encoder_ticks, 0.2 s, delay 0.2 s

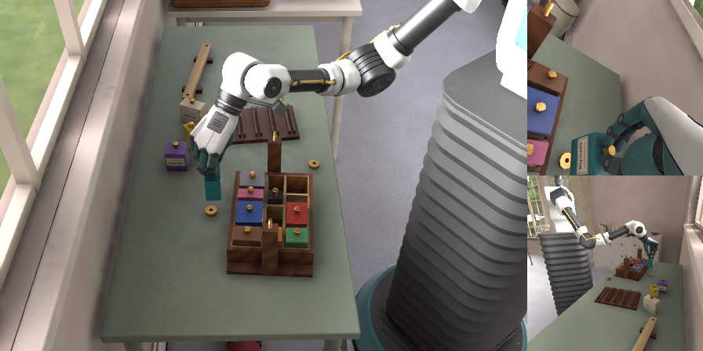R joints 24 23 87 32 -71 -32, 567 -367 153, 13 -17 -98, 89 46 4, 7, tips 15 34 124, 24 55 126, 7 56 125, -10 43 57, -22 41 52. Torso joints 427. Base. Camera 1025 439 1030, -43 -57 -70, -80 60 0
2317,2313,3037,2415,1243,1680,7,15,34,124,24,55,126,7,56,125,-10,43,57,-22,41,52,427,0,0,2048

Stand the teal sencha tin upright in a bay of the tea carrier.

2311,2323,3084,2414,1209,1711,0,17,41,122,23,51,124,7,54,124,-10,43,57,-21,41,52,427,0,0,2048
